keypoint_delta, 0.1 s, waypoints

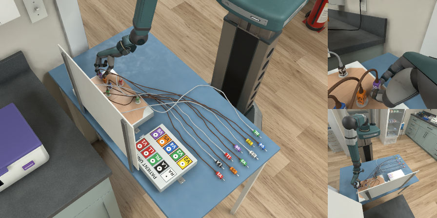R -261 1146 944, -28 79 -55, -92 -7 37, 5, tips 19 33 123, 16 62 125, 7 45 63. Base. Camera 1199, 1 83 55, 100 -1 0

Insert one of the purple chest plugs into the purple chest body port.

R508476510503500499495500502t500499500i500500500m500500500 B500500500
